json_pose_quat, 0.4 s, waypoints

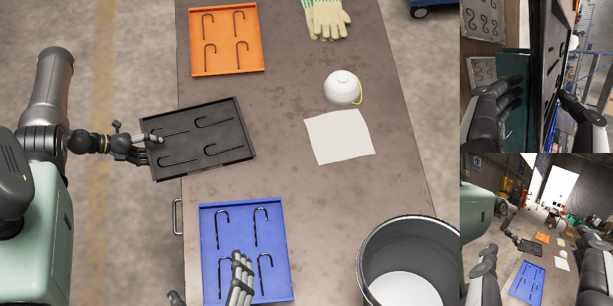R 438 -152 576, -20 98 -7, 89 21 41, 126, tips 0 -75 145, 23 74 147, 0 74 147, -23 74 147. L 265 557 -3, 90 9 -42, 42 0 91, 58, tips 0 44 145, 23 -31 147, 0 -31 147, -23 -31 147. Camera 502 -667 1738, 0 56 -83, 100 -7 -5
{"right": {"position": [0.438, -0.152, 0.576], "rotation": [0.428, -0.334, -0.651, -0.531], "gripper": 0.126, "thumb": [0.000, -0.075, 0.145], "index": [0.023, 0.074, 0.147], "middle": [0.000, 0.074, 0.147], "ring": [-0.023, 0.074, 0.147]}, "left": {"position": [0.265, 0.557, -0.003], "rotation": [0.355, 0.579, 0.611, 0.407], "gripper": 0.058, "thumb": [0.000, 0.044, 0.145], "index": [0.023, -0.031, 0.147], "middle": [0.000, -0.031, 0.147], "ring": [-0.023, -0.031, 0.147]}}

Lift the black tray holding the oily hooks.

{"left": {"position": [0.287, 0.555, 0.001], "rotation": [0.396, 0.532, 0.584, 0.467], "gripper": 0.031, "thumb": [0.000, 0.028, 0.145], "index": [0.023, -0.019, 0.147], "middle": [0.000, -0.019, 0.147], "ring": [-0.023, -0.019, 0.147]}}
